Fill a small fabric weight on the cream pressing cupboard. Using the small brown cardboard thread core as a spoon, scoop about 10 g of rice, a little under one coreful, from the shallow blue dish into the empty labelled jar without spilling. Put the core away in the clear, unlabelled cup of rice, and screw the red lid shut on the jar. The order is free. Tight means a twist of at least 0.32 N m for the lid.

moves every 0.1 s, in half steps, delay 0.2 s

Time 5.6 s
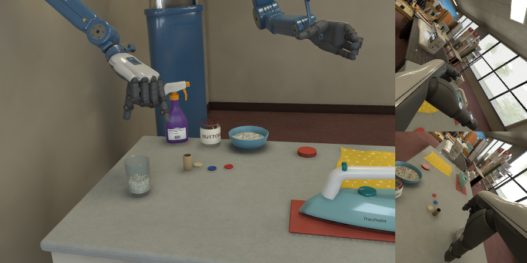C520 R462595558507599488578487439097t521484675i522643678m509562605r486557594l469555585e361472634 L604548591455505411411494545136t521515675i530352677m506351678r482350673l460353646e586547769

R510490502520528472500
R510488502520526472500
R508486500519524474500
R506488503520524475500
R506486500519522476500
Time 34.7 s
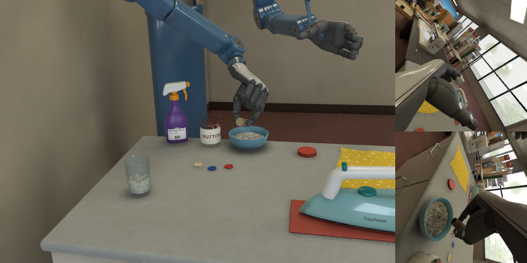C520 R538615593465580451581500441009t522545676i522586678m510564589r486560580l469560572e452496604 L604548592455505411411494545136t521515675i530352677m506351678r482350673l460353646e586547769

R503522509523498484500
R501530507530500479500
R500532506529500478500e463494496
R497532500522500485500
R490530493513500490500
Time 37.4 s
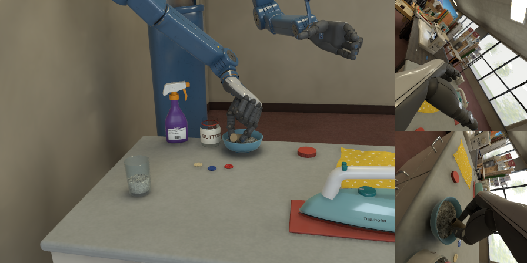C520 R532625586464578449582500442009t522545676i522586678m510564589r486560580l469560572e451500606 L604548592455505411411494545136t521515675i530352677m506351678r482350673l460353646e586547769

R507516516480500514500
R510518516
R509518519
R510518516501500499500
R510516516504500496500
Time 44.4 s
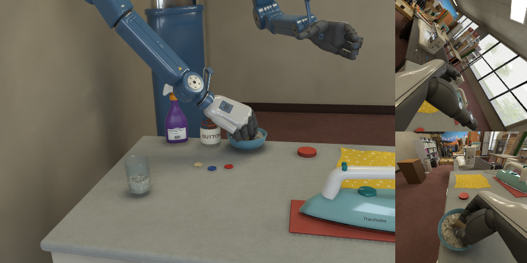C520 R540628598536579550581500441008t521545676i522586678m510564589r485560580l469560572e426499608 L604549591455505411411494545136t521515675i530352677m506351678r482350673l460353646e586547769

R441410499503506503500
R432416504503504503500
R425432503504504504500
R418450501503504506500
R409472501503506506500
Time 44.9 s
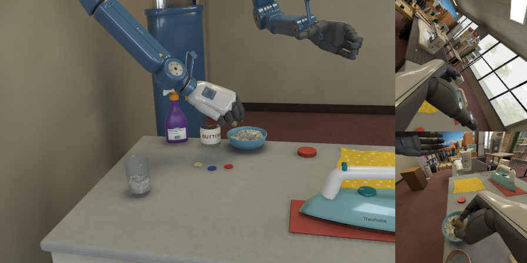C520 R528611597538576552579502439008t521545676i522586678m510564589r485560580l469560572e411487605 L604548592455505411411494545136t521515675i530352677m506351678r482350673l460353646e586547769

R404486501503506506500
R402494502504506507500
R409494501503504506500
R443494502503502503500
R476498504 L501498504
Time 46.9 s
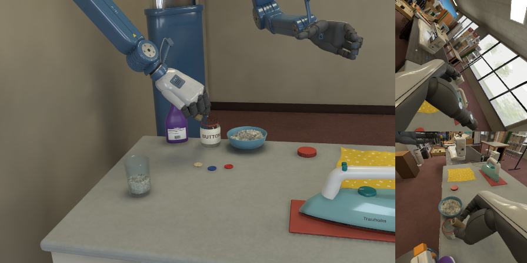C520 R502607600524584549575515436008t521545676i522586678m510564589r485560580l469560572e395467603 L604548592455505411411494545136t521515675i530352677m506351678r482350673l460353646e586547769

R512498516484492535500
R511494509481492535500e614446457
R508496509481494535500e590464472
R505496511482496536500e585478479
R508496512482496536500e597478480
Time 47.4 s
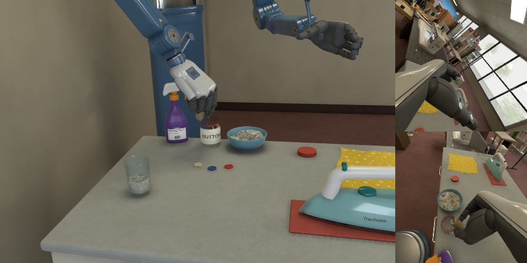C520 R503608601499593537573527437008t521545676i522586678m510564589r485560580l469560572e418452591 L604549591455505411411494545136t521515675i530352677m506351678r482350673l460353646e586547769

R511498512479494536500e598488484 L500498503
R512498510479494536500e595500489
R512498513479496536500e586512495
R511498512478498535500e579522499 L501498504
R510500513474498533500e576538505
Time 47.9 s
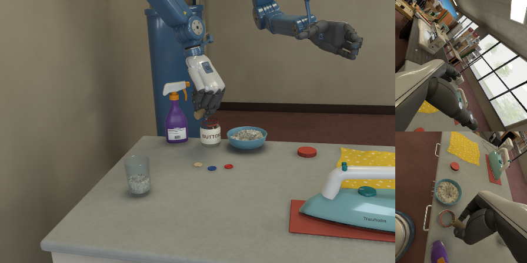C520 R503607602470593522565537434008t521545676i522586678m510564589r485560580l469560572e436449587 L604548591455505411411494545136t521515675i530352677m506351678r482350673l460353646e586547769

R510502513472496532500e572548509
R510502516472498532500e570554513
R510502513472498532500e569560517
R511500512472498532500e569566523
R511502512472498532500e567570527
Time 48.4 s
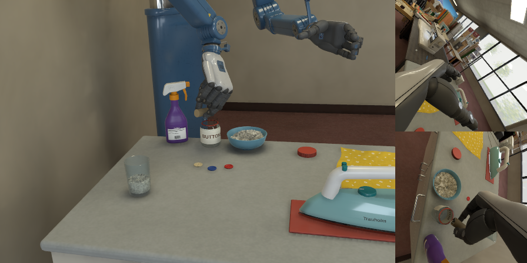C520 R504607603446584503555538426008t521545676i522586678m510564589r485560580l469560572e452458588 L604548592455505411411494545136t521515675i530352677m506351678r482350673l460353646e586547769

R512502513471498530500e567574533
R511502514471498530500e563578537
R511502514471498530500e560578542
R508502514471500530500e567572547
R508502512478500524500e559550538
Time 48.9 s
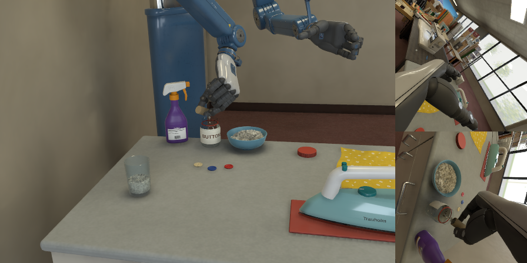C520 R506607604427566485546533418008t521545676i522586678m510564589r485560580l469560572e466474594 L604548592455505411411494545136t521515675i530352677m506351678r482350673l460353646e586548769

R505500509487498512500
R501498501496498504500
hold
hold
hold
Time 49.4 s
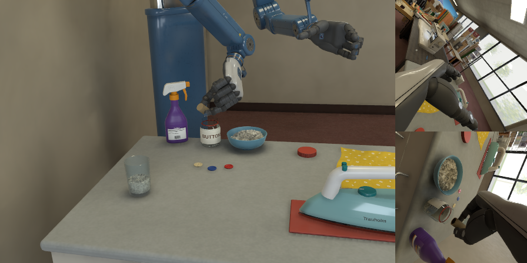C520 R507607605418553478542529414008t521545676i522586678m510564589r485560580l469560572e476484601 L604548592455505411411494545136t521515675i530352677m506351678r482350673l460353646e586547769

R499488499504498493500
R500474494512498483500 L500498503
R507464487515494478500e436456465
R519466485512488475500e430472473
R534474484506482475500e445484483
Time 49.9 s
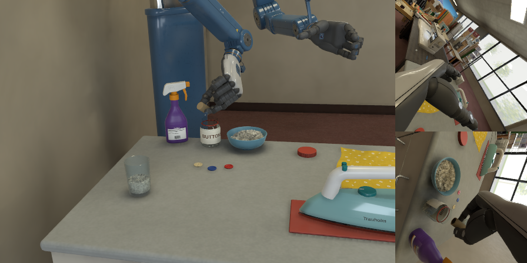C520 R507604605423560479545530416008t521545676i522586678m510564589r485560580l469560572e472481599 L605548592455505411411494545136t521515675i530352677m506351678r482350673l460353646e586547769

R550482483499480473500e462494492
R560492482495476474500e467510501
R563502482493474476500e476516504
R561518480493474476500
R560532482493476476500
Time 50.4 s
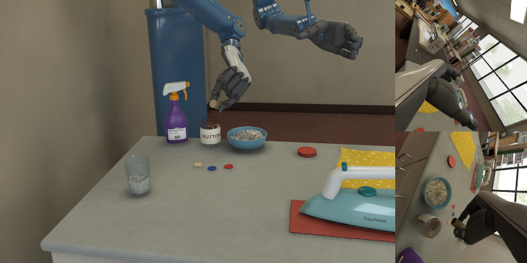C520 R520600599441575469564520426008t521545676i522586678m510564589r485560580l469560572e460477595 L604548592455505411411494545136t521515675i530352677m506351678r482350673l460353646e586547769

R556552483493476476500e481548521
R554566481493476476500e481560526
R536558488495482480500e488548522
R520528495
hold
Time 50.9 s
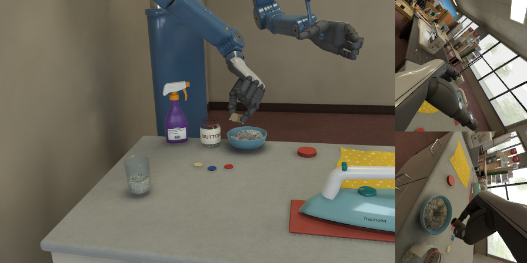C520 R536613593464581455580503441008t521545676i522586678m510564589r485560580l469560572e457488599 L604549592455505411411494545136t521515675i530352677m506351678r482350673l460353646e586548769

hold
hold
hold
hold
R497498500
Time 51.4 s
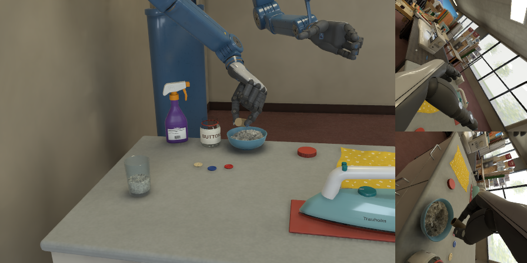C520 R537614593466582454581500442008t521545676i522586678m510564589r485560580l469560572e456488600 L604548592455505411411494545136t521515675i530352677m506351678r482350673l460353646e586547769

hold
R497498500
hold
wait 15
R503514506513500490500
R504530507526500481500
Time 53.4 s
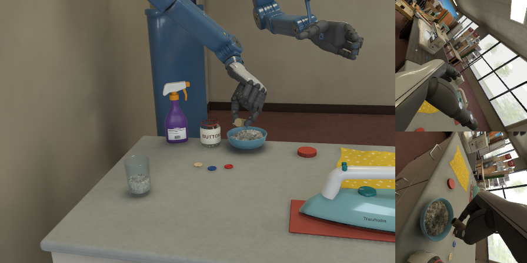C520 R537614592467582454581500442008t521545676i522586678m510564589r485560580l469560572e456488600 L604548592455505411411494545136t521515675i530352677m506351678r482350673l460353646e586547769

R503540506529500478500
R500538503525500479500e466506502
R490534493516500488500e477504502
R482524478507500493500e482502501
R475512465e482496498
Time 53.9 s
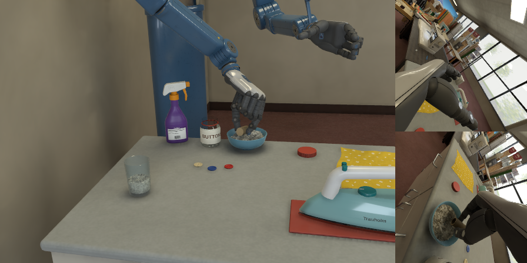C520 R538624594478593470581500442008t521545676i522586678m510564589r485560580l469560572e448490600 L604548592455505411411494545136t521515675i530352677m506351678r482350673l460353646e586547769

R474504464496500501500e486494497
R479498473486500508500e511502500
R489498491477498516500e538514508
R500496503468498522500e559524516
R505496509465500525500e557542528
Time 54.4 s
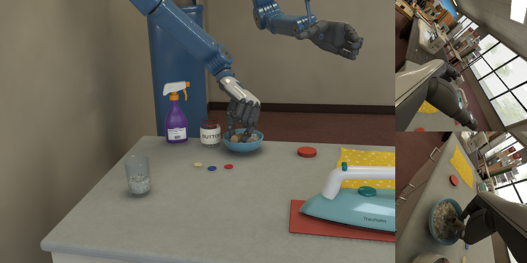C520 R533626586476591466581500442008t522545676i522586678m510564589r485560580l469560572e446489600 L604549592455505411411494545136t521515675i530352677m506351678r482350673l460353646e586547769

R507500510464500526500e550558538
R504502510465500525500e553556541
R507510513471500519500e557546537
R508516517480500514500
R511522520488500508500
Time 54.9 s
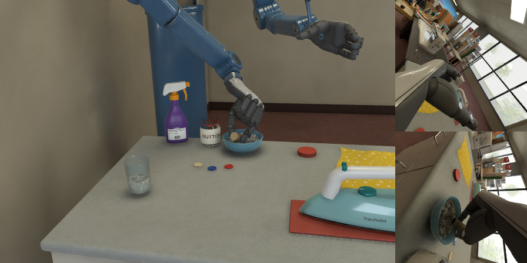C520 R533625586460572444582500442008t521545676i522586678m510564589r485560580l469560572e457499606 L604548592455505411411494545136t521515675i530352677m506351678r482350673l460353646e586547769

R512518519
R509518519501500499500
R508516517506500494500
R503510509514500489500
R500504506524500482500e465478478
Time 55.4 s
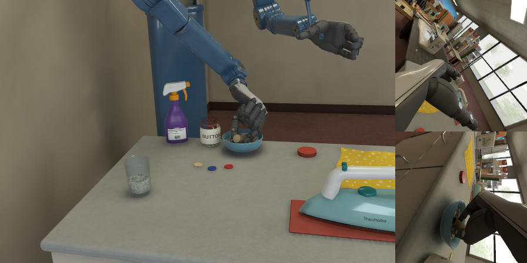C520 R535630590457567440581500442008t521545676i522586678m510564589r485560580l469560572e465506612 L605548592455505411411494545136t521515675i530352677m506351678r482350673l460353646e586548769

R497500500532500478500
R499498501535500475500
R497498500536500474500
R497496500536500474500e437468475
R497496500536500474500
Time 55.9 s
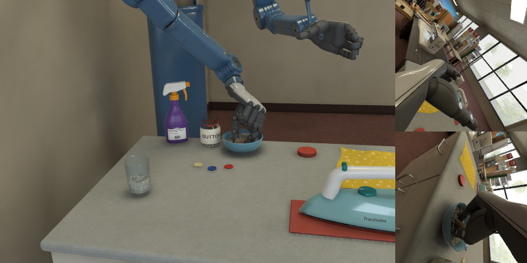C520 R537632591469584456581500442008t521545676i522586678m510564589r485560580l469560572e456501608 L604548592455505411411494545136t521515675i530352677m506351678r482350673l460353646e586547769

R497496500536500474500
R496496498536500474500e442478489
R494494497535500473500
R494494494535500473500
R493496496536500474500
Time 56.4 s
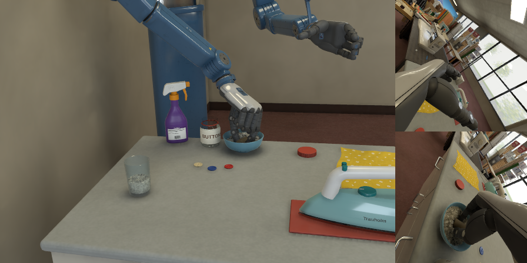C520 R537632592490599487582500442008t521545676i522586678m510564589r485560580l469560572e438494603 L604548592455505411411494545136t521515675i530352677m506351678r482350673l460353646e586547769

R494494494536500474500e463492499
R494492494535500475500e467496503
R494492494533500474500e472502508
R493492493533502474500e477510511
R493494493535502475500
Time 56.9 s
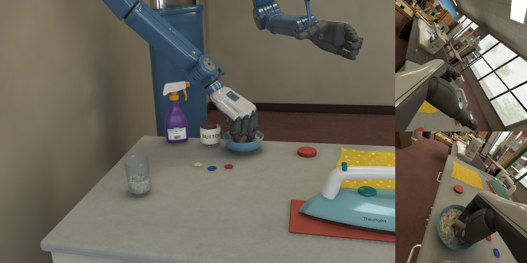C520 R537631592511598517582500442008t521545676i522586678m510564589r485560580l469560572e428492603 L604548592455505411411494545136t521515675i530352677m506351678r482350673l460353646e586547769

R493496493535500475500
R495496491535500475500
R492498494535502475500
R494496494533502474500
R494498497532502475500
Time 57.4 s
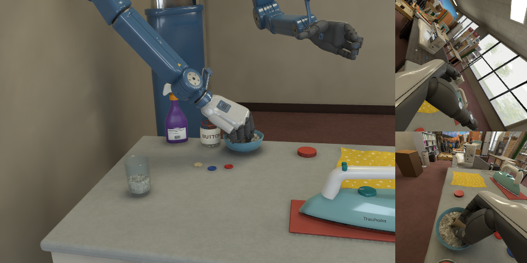C520 R537630592529586542582500443008t521545676i522586678m510564589r485560580l469560572e425495606 L604548592455505411411494545136t521515675i530352677m506351678r482350673l460353646e586547769

R499498499520500483500
R499500501509500495500
hold
hold
hold
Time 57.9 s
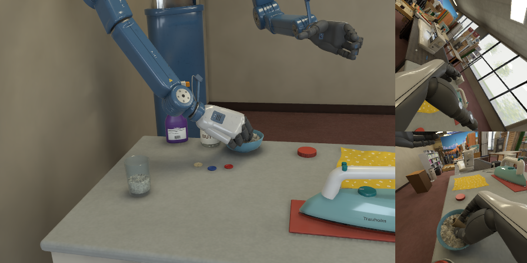C520 R536629591540572556582500442008t521545676i522586678m510564589r485560580l469560572e428502610 L604548591455505411411494545136t521515675i530352677m506351678r482350673l460353646e586547769

hold
hold
R501496504
hold
hold
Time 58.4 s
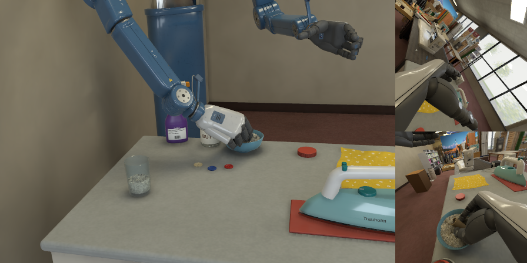C520 R536629591540573556582500442008t521545676i522586678m510564589r485560580l469560572e428502610 L604548592455505411411494545136t521515675i530352677m506351678r482350673l460353646e586547769

R501498504
hold
hold
R501494504487502510500
R501492504474502519500
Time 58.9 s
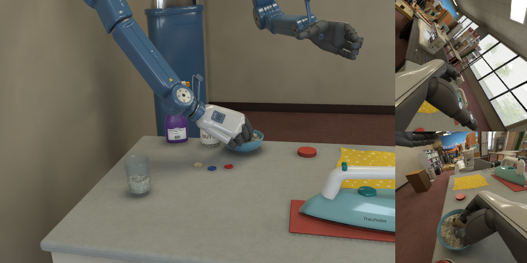C520 R536629592540573556582500442008t521545676i522586678m510564589r485560580l469560572e428502610 L604548592455505411411494545136t521515675i530352677m506351678r482350673l460353646e586547769

R501488504467500523500
R500488506467500523500
R501490507465500525500
R501492504465500525500
R504492504465498525500
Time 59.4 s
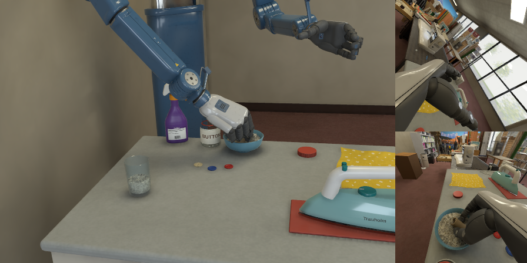C520 R536628591525590535581500441008t521545676i522586678m510564589r485560580l469560572e423493605 L604548592455505411411494545136t521515675i530352677m506351678r482350673l460353646e586547769

R503494506468498525500
R505494509468498525500
R505496509465498525500
R507498513465498525500e558492486
R505500514467500526500
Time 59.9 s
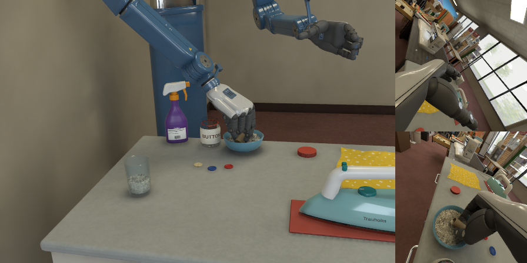C520 R535628590508599510581500441008t521545676i522586678m510564589r485560580l469560572e427488601 L604548591455505411411494545136t521515675i530352677m506351678r482350673l460353646e586547769

R507500513467500526500
R508500512467500526500
R510506513468498525500
R508512514470498523500e575524512
R509520519474500519500e575528517
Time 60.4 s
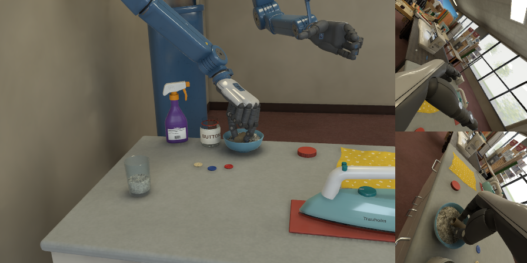C520 R536628591485597479581499441008t521545676i522586678m510564589r485560580l469560572e442489600 L604548592455505411411494545136t521515675i530352677m506351678r482350673l460353646e586548769

R514522520481500515500e566532520
R514520523493500507500e541526516
R514514520504500499500
R511506517516500488500
R508504517524500482500
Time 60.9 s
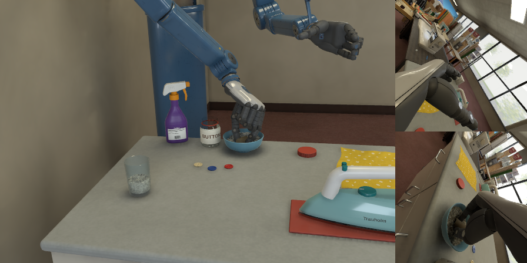C520 R538632594477592468581500441008t521545676i522586678m510564589r485560580l469560572e453495603 L605548592455505411411494545136t521515675i530352677m506351678r482350673l460353646e586547769

R507502516529500478500
R504500513533500477500e455490493
R503498509535500475500e452488493
R500496503536500474500e449490496
R497494500536500474500
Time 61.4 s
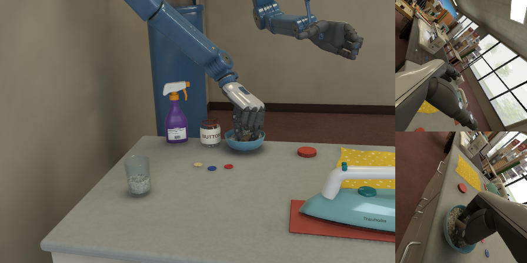C520 R541633598491599488581500441008t520545676i522586678m510564589r485560580l469560572e445493602 L604548592455505411411494545136t521515675i530352677m506351678r482350673l460353646e586547769

R496492498536500474500
R494492497533500474500
R494490494533502474500
R493490496533502474500
R493488493533500474500
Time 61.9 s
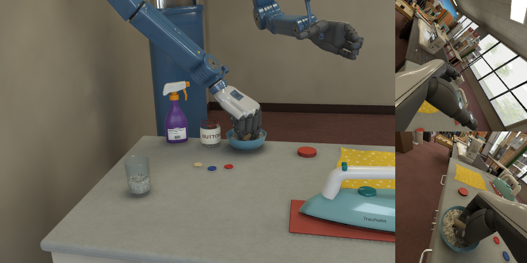C520 R542632599512598517581501442008t521545676i522586678m510564589r485560580l469560572e433492602 L604548592455505411411494545136t521515675i530352677m506351678r482350673l460353646e586548769

R492490491533500474500
R493490490533502474500
R495492491535502475500
R490486493532502478500
R475458494520502486500
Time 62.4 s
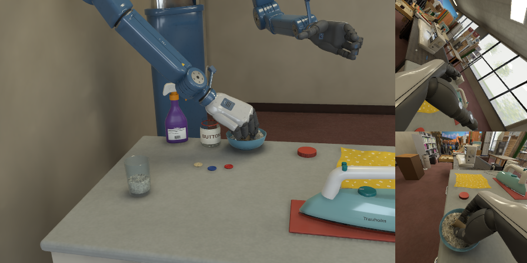C520 R541629598533582547581500442008t521545676i522586678m510564589r485560580l469560572e425499608 L604548592455505411411494545136t521515675i530352677m506351678r482350673l460353646e586548769

R453428498509504495500
R439410497501506501500
R431414503501504504500
R424432501503504506500
R417452499504504504500
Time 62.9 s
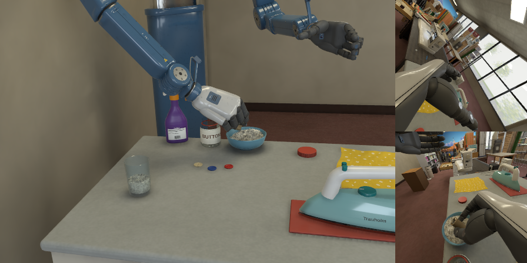C520 R530613597539576552579502439008t521545676i522586678m510564589r485560580l469560572e410488606 L604548592455505411411494545136t521515675i530352677m506351678r482350673l460353646e586548769

R407474498506506506500
R402486496504506507500
R400494499504506507500
R409494501503504506500
R441496501
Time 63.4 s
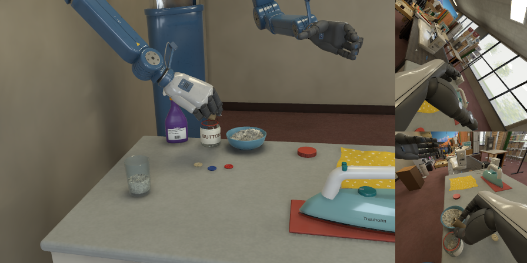C520 R510606596538577552576507435008t521545676i522586678m510564589r485560580l469560572e396477607 L604549591455505411411494545136t521515675i530352677m506351678r482350673l460353646e586548769

R479498504501500501500
R501500504
hold
hold
hold
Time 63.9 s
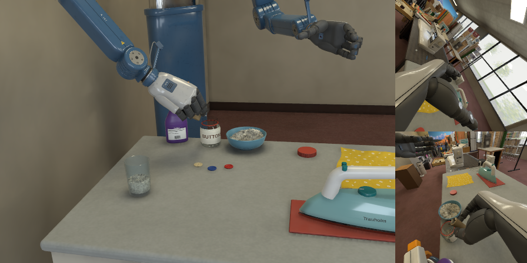C520 R499606596537577552574509434008t521545676i522586678m510564589r485560580l469560572e388473610 L604549592455505411411494545136t521515675i530352677m506351678r482350673l460353646e586548769

hold
hold
R500496503
hold
hold
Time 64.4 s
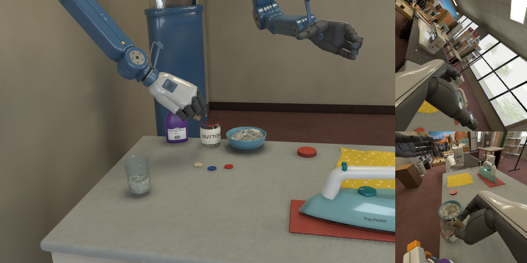C520 R499606596537577552575509434008t521545676i522586678m510564589r485560580l469560572e388473610 L604548592455505411411494545136t521515675i530352677m506351678r482350673l460353646e586548769

hold
hold
hold
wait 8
R501498504499500501500e506508500
R505500511496498510500e514492489
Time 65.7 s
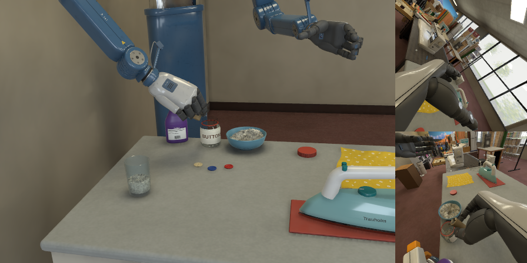C520 R499606596537577552575509434008t521545676i522586678m510564589r485560580l469560572e389473610 L604548592455505411411494545136t521515675i530352677m506351678r482350673l460353646e586548769

R512500519493494518500
R516498523488492522500
R518498522488492525500
R515500522487492527500
R517500520488492528500
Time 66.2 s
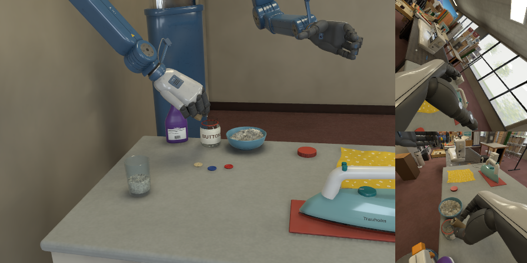C520 R501607599524584548575515436008t521545676i522586678m510564589r485560580l469560572e396466603 L604548592455505411411494545136t521515675i530352677m506351678r482350673l460353646e586547769

R514500517485492531500e623428438
R512498513482492534500e626434446
R510496510481492538500e610452462
R508496512481494538500e598468473
R507496513481494538500e591480479
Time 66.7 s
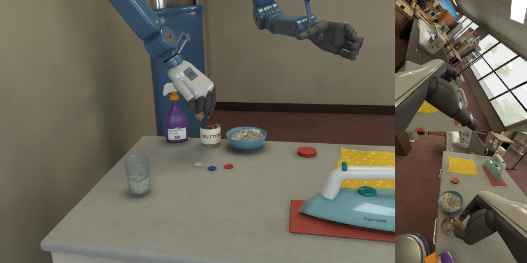C520 R503607602503592539574524437008t521545676i522586678m510564589r485560580l469560572e414454592 L604549591455505411411494545136t521515675i530352677m506351678r482350673l460353646e586548769

R507498513481496538500e589490484
R510496510479496539500e581504489
R511498512478496538500e577516493 L500498503
R511500512477496536500e574532499
R511500512477496533500e569540503
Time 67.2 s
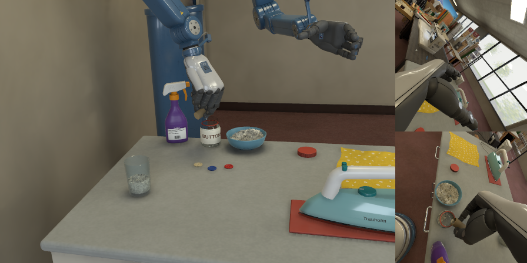C520 R503607602470593521565536433008t521545676i522586678m510564589r485560580l469560572e435451588 L604548592455505411411494545136t521515675i530352677m506351678r482350673l460353646e586548769

R510502516477498533500e562550507
R508502514474498533500e556564513
R508502514472498532500e552578520
R510502513472498532500e549584525
R510502513472500532500e550586529
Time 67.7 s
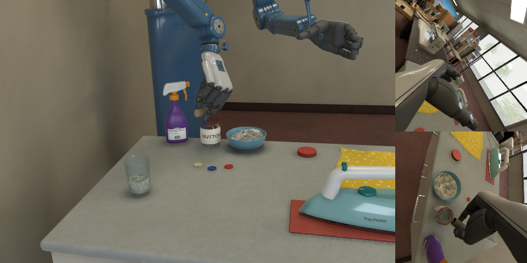C520 R505607603446584502556538426008t521545676i522586678m510564589r485560580l469560572e448464590 L604548592455505411411494545136t521515675i530352677m506351678r482350673l460353646e586548769

R510504516471500533500e550590535
R510504516470498532500e561584538
R510504516472498532500
R510502513472498532500
R510502513474500531500
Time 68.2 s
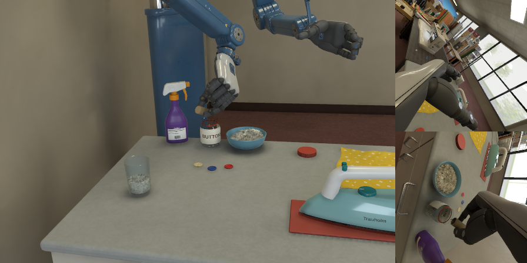C520 R506607604426565484546533418008t521545676i522586678m510564589r485560580l469560572e461483597 L604548592455505411411494545136t521515675i530352677m506351678r482350673l460353646e586548769

R507502510483500519500
L500498503
hold
R494498503
hold
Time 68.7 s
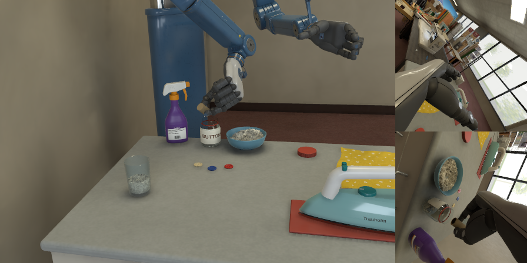C520 R507607605418552477542529414008t521545676i522586678m510564589r485560580l469560572e472489602 L605548592455505411411494545136t521515675i530352677m506351678r482350673l460353646e586548769

R496494498500500497500
R490480490509500486500
R481464480518502475500
R467458465519506468500e388430452
R456464454516508465500e378434462
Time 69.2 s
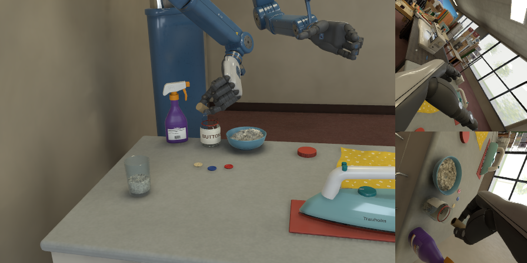C520 R506605604421557479544529415008t521545676i522586678m510564589r485560580l469560572e469487601 L605549592455505411411494545136t521515675i530352677m506351678r482350673l460353646e586548769

R450472442511510462500e368438471
R446480435508512462500e360448484
R443486435507514461500e359454497
R444488432507514461500e361458508
R443490435507514461500e365464518
